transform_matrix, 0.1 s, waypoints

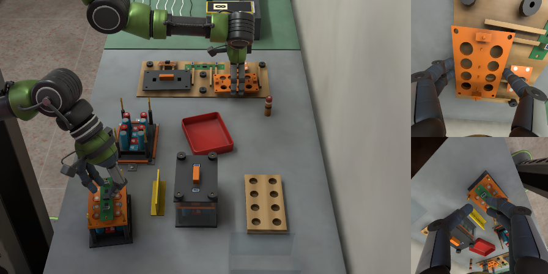R 339 -221 172, 0 0 -100, -94 34 0, 23, tips 0 -20 145, 12 19 147, -12 20 147. L 532 376 28, 0 0 -100, -23 97 0, 83, tips 0 50 146, 12 -50 147, -12 -51 147. Base. Camera 685 -898 1004, -14 71 -69, 98 19 0
right matrix: -0.341 -0.940 -0.002 0.339 -0.940 0.341 0.004 -0.221 -0.003 0.003 -1.000 0.172; gripper: 0.023; thumb: 0.000 -0.020 0.145; index: 0.012 0.019 0.147; middle: -0.012 0.020 0.147
left matrix: -0.973 -0.229 0.004 0.532 -0.229 0.973 0.001 0.376 -0.004 0.000 -1.000 0.028; gripper: 0.083; thumb: 0.000 0.050 0.146; index: 0.012 -0.050 0.147; middle: -0.012 -0.051 0.147
base: 0.000 0.000 0.000

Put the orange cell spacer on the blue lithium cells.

right matrix: -0.338 -0.941 -0.001 0.338 -0.941 0.338 0.007 -0.220 -0.006 0.003 -1.000 0.172; index: 0.012 0.020 0.147
left matrix: -0.976 -0.216 0.002 0.532 -0.216 0.976 0.004 0.377 -0.003 0.004 -1.000 0.028; gripper: 0.066; thumb: 0.000 0.032 0.144; index: 0.012 -0.036 0.147; middle: -0.012 -0.037 0.147
